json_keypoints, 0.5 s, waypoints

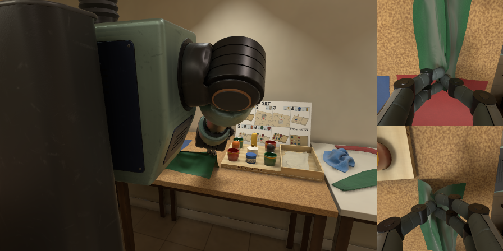R 626 -97 102, -2 1 -100, -100 8 2, 0, tips 0 -15 144, 12 1 145, -12 -2 145. L 640 100 101, 2 -1 -100, -100 7 -2, 0, tips 0 9 146, 12 -2 147, -12 -2 146. Base. Camera -313 -274 510, 92 28 -28, 29 -96 -2
{"right": {"points": [627.9, -98.3, 222.4, 636.1, -98.2, 102.2, 616.2, -96.6, 102.5], "thumb": [0.0, -14.7, 144.1], "index": [11.5, 1.0, 144.5], "middle": [-11.5, -1.9, 145.4]}, "left": {"points": [638.2, 101.0, 221.5, 630.3, 100.7, 101.3, 650.2, 99.3, 101.7], "thumb": [0.0, 9.1, 145.6], "index": [11.5, -1.5, 146.9], "middle": [-11.5, -2.2, 146.0]}, "base": [0.0, 0.0, 0.000]}

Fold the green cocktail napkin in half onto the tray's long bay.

{"right": {"points": [628.8, -97.8, 253.3, 636.7, -97.7, 133.1, 616.8, -96.1, 133.5], "thumb": [0.0, -12.2, 143.0], "index": [11.5, 0.0, 144.2], "middle": [-11.5, -4.8, 143.5]}, "left": {"points": [639.8, 100.6, 253.8, 631.7, 100.4, 133.6, 651.6, 99.0, 133.9], "thumb": [0.0, 0.4, 141.9], "index": [11.5, 6.2, 143.4], "middle": [-11.5, 3.0, 143.5]}}
